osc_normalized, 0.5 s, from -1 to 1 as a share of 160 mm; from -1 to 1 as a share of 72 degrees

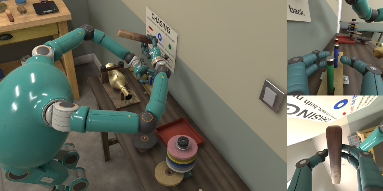R 605 72 323, 9 97 24, -29 26 -92, 26, tips 0 -22 145, 12 21 146, -12 21 146. L 621 33 74, 13 -99 -11, -99 -13 -1, 22, tips 0 20 130, 12 -19 131, -12 -19 130. Base. Camera 3 -1144 1092, 33 69 -64, 90 -43 1

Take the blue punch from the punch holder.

[0.000, 0.000, 0.000, 0.000, 0.000, 0.000, 0.82, 0.000, 0.000, 0.000, 0.000, 0.000, 0.000, 0.000, 0.000, 0.000, 0.000, 0.000, 0.000, 0.000, 0.000, 0.000, 0.87, 0.000, -0.045, 0.000, 0.000, 0.047, 0.001, 0.000, 0.047, 0.001, 0.000, 0.000, 0.000]
